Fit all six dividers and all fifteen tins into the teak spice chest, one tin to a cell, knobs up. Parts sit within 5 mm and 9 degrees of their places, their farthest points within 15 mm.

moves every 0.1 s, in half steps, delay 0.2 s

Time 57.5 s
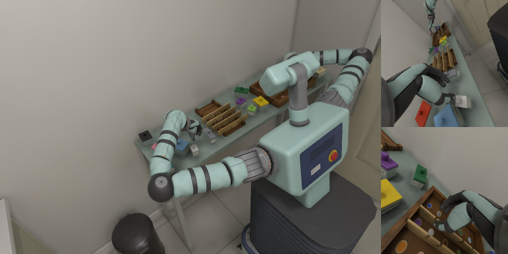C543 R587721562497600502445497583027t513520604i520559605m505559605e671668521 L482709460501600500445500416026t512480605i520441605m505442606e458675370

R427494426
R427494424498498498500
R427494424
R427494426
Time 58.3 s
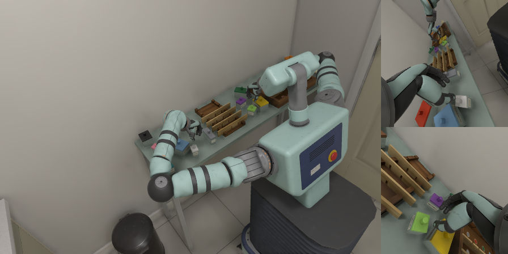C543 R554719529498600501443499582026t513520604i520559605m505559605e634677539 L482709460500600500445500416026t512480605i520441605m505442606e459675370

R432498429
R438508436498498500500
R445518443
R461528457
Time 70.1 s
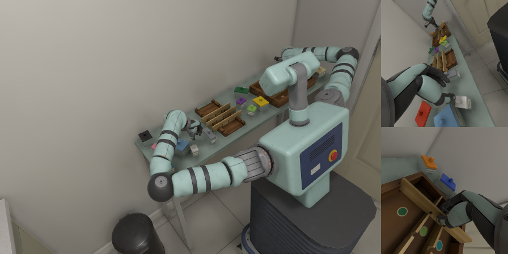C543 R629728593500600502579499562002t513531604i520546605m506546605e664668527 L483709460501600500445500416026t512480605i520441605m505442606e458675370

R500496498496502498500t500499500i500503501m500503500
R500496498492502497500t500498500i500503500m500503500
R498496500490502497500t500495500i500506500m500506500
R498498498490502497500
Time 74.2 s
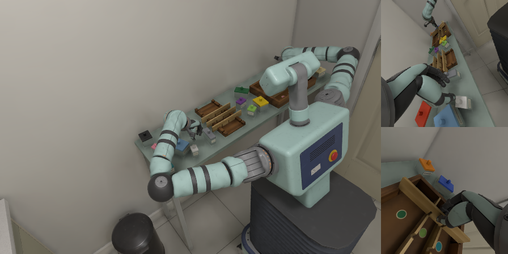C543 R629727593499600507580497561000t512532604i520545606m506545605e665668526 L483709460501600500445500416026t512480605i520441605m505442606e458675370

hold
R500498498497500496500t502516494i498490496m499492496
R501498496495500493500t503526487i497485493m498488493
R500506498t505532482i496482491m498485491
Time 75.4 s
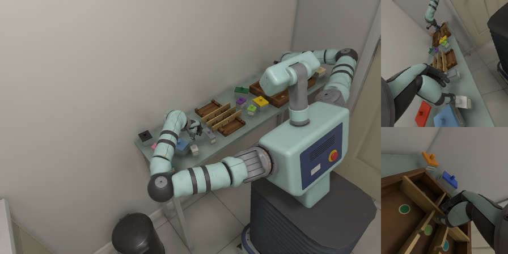C543 R629734593501600506579495561000t513533604i521544605m505545604e663671528 L483709460501600500445500416026t512480605i520441605m505442606e458675370

hold
R502510500
hold
Rt502524488i496487494m499489494
R502506500t501509497i499495498m500496498
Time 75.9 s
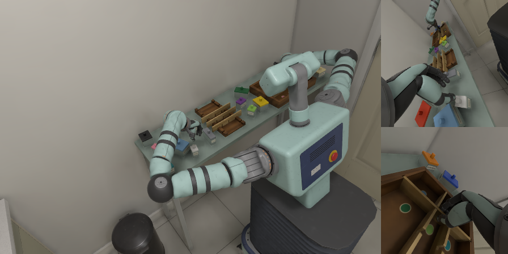C543 R629735593502600507579495561000t513533604i521544605m505545604e663671528 L482709459501600500445501416026t512480605i520441605m505442606e458675370

R502504498500500500500t500499500i501500500m501500500
R502502498t500499500i501501500m502501500
R502498498t500498500i500502500m501502500
R500492498i500502500m500502500
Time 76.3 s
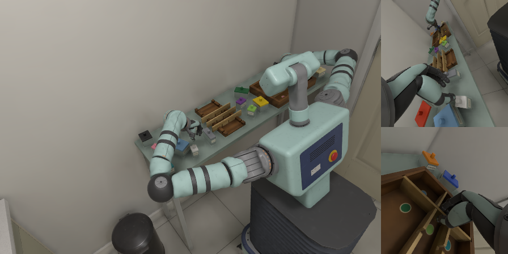C543 R629736593502600507579494561003t513531604i521546606m504546605e663671528 L483709460501600500445500416026t512480605i520441605m505442606e458675370

R500486498t500495500i500507500m500506500
R501472496t500489500i499512500m500511501
R495456493500498500500t500491500m501510500
R470446484500488500500
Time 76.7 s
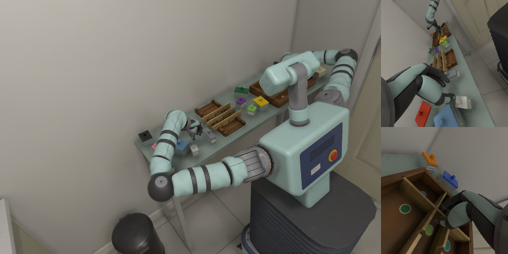C543 R629733593502600507579495561014t513526604i521552606m505552605e664670527 L483709460501600500445500416026t512480605i520441605m505442606e458675370

R443446471500478500500i500502500
R422460460498470500500m500501500e483484506
R409478452498466500500
R404490449498464500500
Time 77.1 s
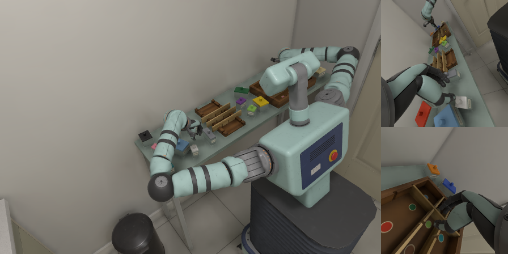C543 R617723587501600506569495572026t513521604i520559606m505558605e663667527 L483709460500600500445500416026t512480605i520441605m505442606e458675370

R403496451498464502500
R403496451498464502500
R404496449498464500500
R404496449498464500500
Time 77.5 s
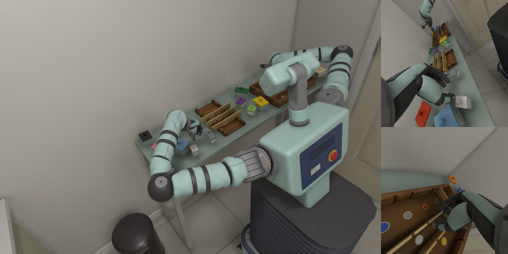C543 R595722576499600506546495588026t513520604i520559606m505558605e656667531 L483709460500600500445500416026t512480605i520441605m505442606e458675370

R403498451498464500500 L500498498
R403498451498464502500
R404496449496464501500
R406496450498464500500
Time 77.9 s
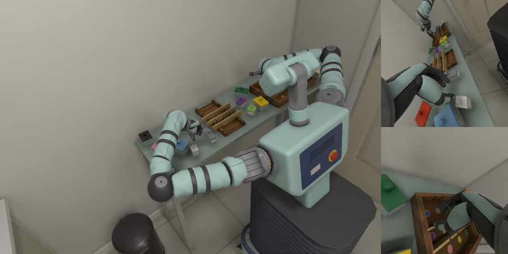C543 R573722565499600504520496598026t513520604i520559606m505558605e644669536 L483709460500600500445500416026t512480605i520441605m505442606e458675370

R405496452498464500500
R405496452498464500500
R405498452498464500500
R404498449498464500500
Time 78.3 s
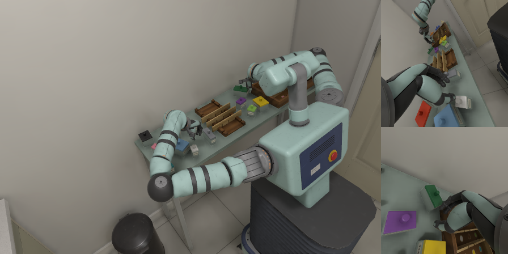C543 R552721554499600502492498600026t513520604i520559606m505558605e629671538 L482709460500600500445500416026t512480605i520441605m505442606e458675370

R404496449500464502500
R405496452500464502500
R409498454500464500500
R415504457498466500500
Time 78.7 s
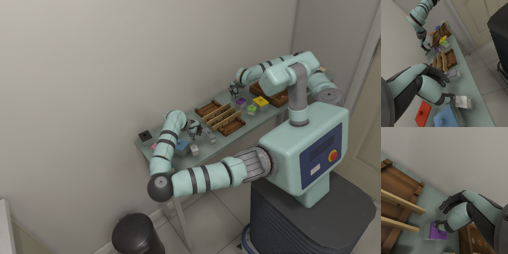C543 R530721543500600501465499594026t513520604i520559606m505558605e612675538 L482709460501600500445500416026t512480605i520441605m505442606e458675370

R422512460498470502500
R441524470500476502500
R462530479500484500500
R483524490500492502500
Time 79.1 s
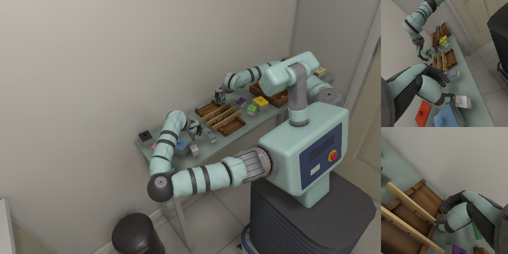C543 R512725534501600500445500583026t513520604i520559606m505558605e598680535 L482709460501600500445500416026t512480605i520441605m505442606e458675370

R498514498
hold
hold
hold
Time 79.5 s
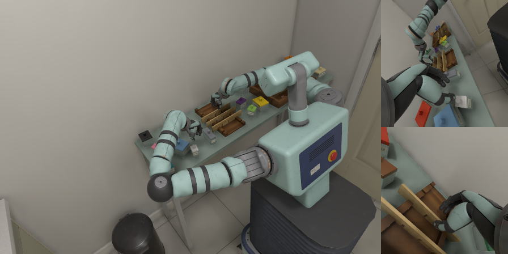C543 R510729532500600500442500581026t513520604i520559606m505558605e596683534 L482709460501600500445500416026t512480605i520441605m505442606e458675370

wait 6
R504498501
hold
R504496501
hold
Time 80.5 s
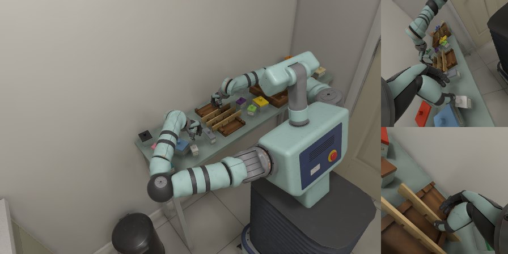C543 R510729533500600500442500581026t513520604i520559606m505558605e597683534 L482709460501600500445500416026t512480605i520441605m505442606e458675370

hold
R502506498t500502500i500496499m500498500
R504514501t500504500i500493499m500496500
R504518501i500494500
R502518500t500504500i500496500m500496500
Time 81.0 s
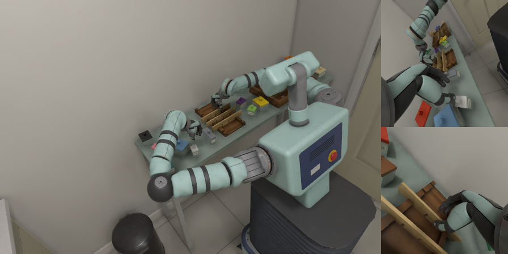C543 R510730533500600500442500581022t513522604i520555605m505557605e597684534 L482709460501600500445500416026t512480605i520441605m505442606e458675370

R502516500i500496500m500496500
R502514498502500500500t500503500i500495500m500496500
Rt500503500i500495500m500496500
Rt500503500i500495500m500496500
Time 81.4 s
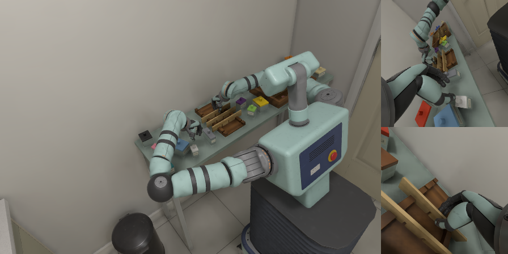C543 R510735533500600500442500581013t513526604i520550605m505552605e597687534 L482709460501600500445500416026t512480605i520441605m505442606e458675370

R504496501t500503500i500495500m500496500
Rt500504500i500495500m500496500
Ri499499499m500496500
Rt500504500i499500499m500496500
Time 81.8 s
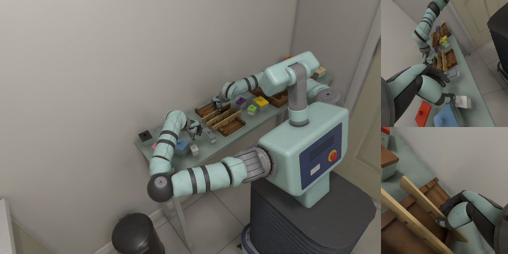C543 R510735533500600501442499581005t513529604i521545606m505547605e597687534 L482709460501600500445500416026t512480605i520441605m505442606e458675370

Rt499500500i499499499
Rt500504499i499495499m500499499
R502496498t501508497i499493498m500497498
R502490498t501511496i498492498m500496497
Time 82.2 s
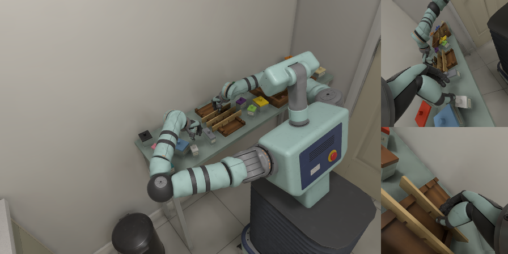C543 R510735533500600501442499581003t513530605i520545606m505545606e597687534 L482709460501600500445500416026t512480605i520441605m505442606e458675370

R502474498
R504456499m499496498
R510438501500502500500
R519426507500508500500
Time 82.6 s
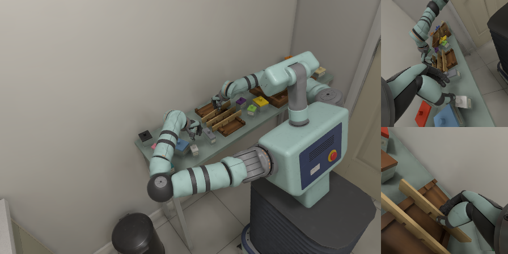C543 R510730533500600501442499581001t513531604i520544606m506545604e597684534 L482709460501600500445500416026t512480605i520441605m505442606e458675370

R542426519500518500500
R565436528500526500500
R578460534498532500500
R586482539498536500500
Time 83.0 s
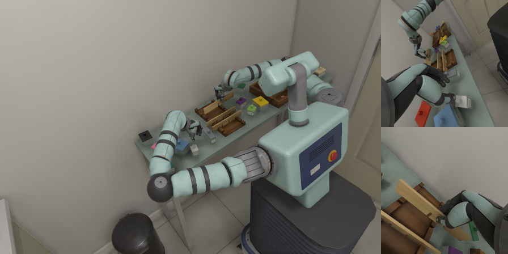C543 R518715537499600501452499588001t512531604i520544606m505545605e603674536 L482710460501600500445501416026t512480605i520441605m505442606e458675370

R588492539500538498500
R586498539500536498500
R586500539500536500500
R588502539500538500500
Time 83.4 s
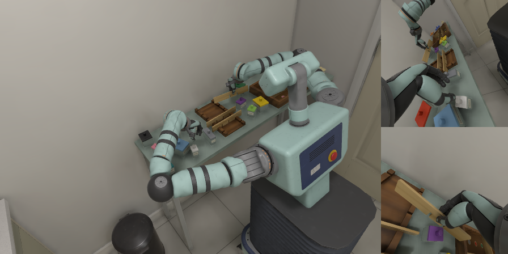C543 R537713546499600500478500598001t512531604i520544606m505545605e616668538 L482709460501600500445500416026t512480605i520441605m505442606e458675370

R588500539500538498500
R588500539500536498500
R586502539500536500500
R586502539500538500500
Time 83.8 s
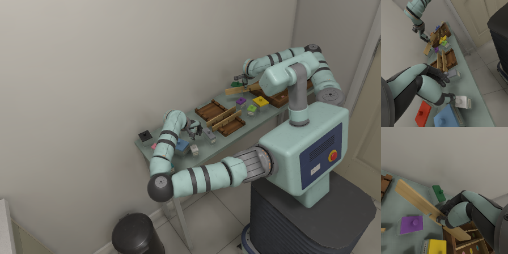C543 R555714555499600501506500600001t512531604i520544606m505545605e630665537 L482709460501600500445500416026t512480605i520441605m505442606e458675370

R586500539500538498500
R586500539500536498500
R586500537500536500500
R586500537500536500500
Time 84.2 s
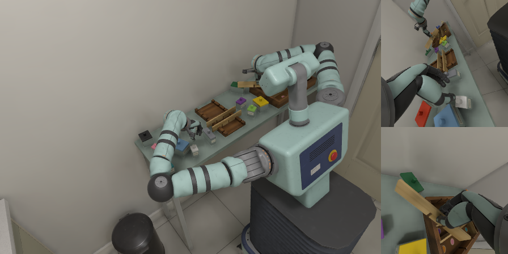C543 R574714564499600501534500594001t512531604i520544606m505545605e641663535 L482709460501600500445500416026t512480605i520441605m505442606e458675370

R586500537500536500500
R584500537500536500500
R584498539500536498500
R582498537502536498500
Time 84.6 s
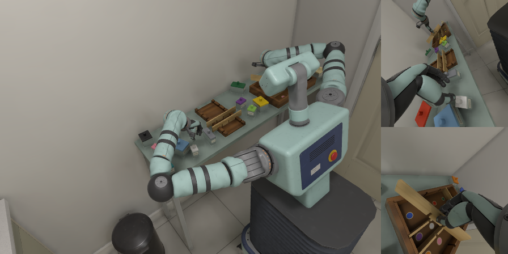C543 R593715573499600501558500581001t512531604i520544606m505545605e652662531 L483709460501600500445500416026t512480605i520441605m505442606e458675370

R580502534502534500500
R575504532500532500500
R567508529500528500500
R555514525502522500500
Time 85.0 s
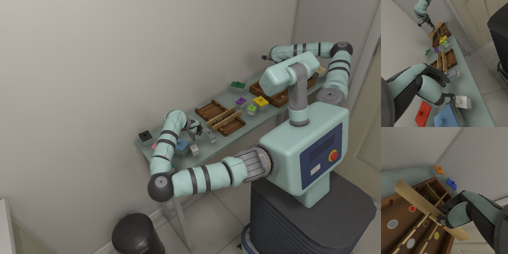C543 R611716581499600501578500563001t512531604i520544606m505545605e658663529 L483709460501600500445500416026t512480605i520441605m505442606e458675370

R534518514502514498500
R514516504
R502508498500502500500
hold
